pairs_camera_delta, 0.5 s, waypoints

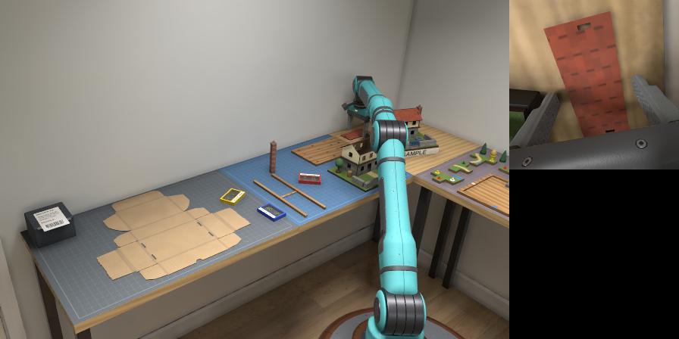R 485 -185 2327, -3 88 48, -59 -40 70, 84. Base. Camera 942, 3 -88 -47

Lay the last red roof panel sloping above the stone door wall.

position x=+0 y=+7 z=+4 rotation rx=-0.3 ry=-0.3 rz=-0.5 | base forward=+0 left=+0 turn_left=+0.0
